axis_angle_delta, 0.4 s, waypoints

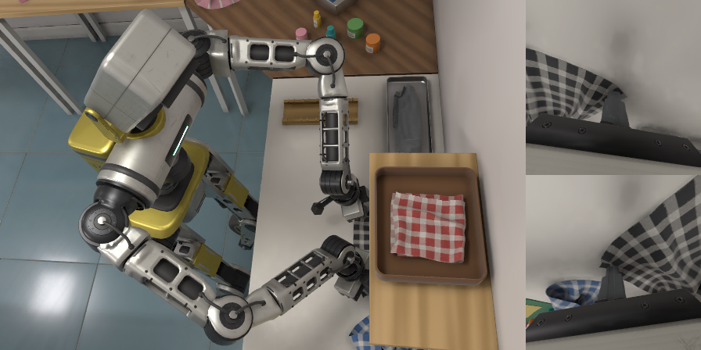R 548 -90 16, 39 -7 -92, 20 98 1, 0. L 475 115 16, 29 14 -95, -43 90 0, 0. Base. Camera 592 -376 1222, -30 38 -88, 92 34 -17

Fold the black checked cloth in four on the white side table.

right position: -3.4 -1.6 -0.4; rotation: 0.17 0.78 -0.59 10.7; gripper: 0.2
left position: -2.8 -0.9 -0.3; rotation: -0.33 0.65 0.69 8.8
base: 0.0 0.0 0.0
